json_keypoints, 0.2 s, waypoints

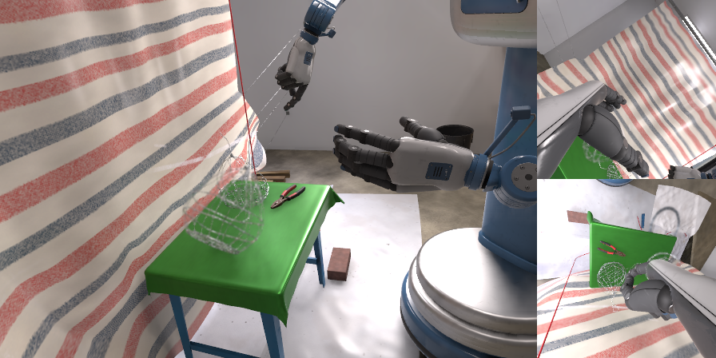R 501 -572 448, 43 -79 -45, 20 56 -80, 0, tips 47 110 134, 41 156 172, 7 57 91, -14 54 83, -31 53 77. L 605 103 472, -2 -99 15, -100 1 -9, 136, tips 21 15 175, 30 -148 177, 6 -149 178, -18 -150 173, -40 -147 146. Camera 1089 710 741, -33 -84 -43, -90 41 -12
{"right": {"points": [449.3, -477.5, 501.7, 498.9, -577.5, 456.3, 502.8, -566.2, 440.2], "thumb": [46.8, 110.5, 133.8], "index": [40.6, 155.7, 172.2], "middle": [7.4, 57.1, 90.9], "ring": [-13.8, 53.5, 83.4], "little": [-31.1, 53.4, 77.2]}, "left": {"points": [607.6, 221.5, 454.0, 527.4, 103.4, 465.2, 683.1, 102.4, 478.6], "thumb": [21.3, 15.4, 175.3], "index": [29.9, -148.4, 177.0], "middle": [5.6, -149.0, 177.9], "ring": [-17.8, -149.9, 172.6], "little": [-39.9, -147.0, 145.9]}}

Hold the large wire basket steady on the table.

{"right": {"points": [459.4, -471.9, 490.0, 498.3, -571.2, 434.0, 506.3, -558.5, 420.7], "thumb": [46.8, 110.4, 133.8], "middle": [7.4, 57.1, 90.8], "ring": [-13.8, 53.6, 83.4], "little": [-31.0, 53.6, 77.0]}, "left": {"points": [607.4, 221.7, 454.0, 527.3, 103.6, 465.2, 683.0, 102.6, 478.8]}}
